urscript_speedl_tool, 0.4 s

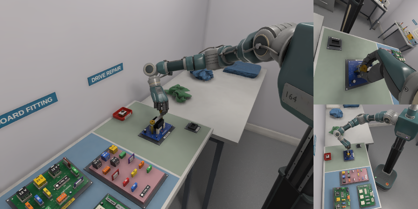R 32 572 848, 0 100 1, 43 1 -90, 17, tips 15 29 124, 25 62 126, 6 61 125, -10 43 56, -22 42 50. Base. Camera 681, 0 53 85, 100 -1 0

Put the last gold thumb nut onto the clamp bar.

speedl(in_tool([-0.001, -0.001, 0.011, -0.01, 0.00, 0.15]), a=5)
rq_move(249)
set_thumb([0.000, 0.000, 0.000])
set_index([0.000, 0.000, 0.000])
set_middle([0.000, 0.000, 0.000])
set_ring([0.000, 0.000, 0.000])
set_little([0.000, 0.000, 0.000])
set_base([0.000, 0.000, 0.000])
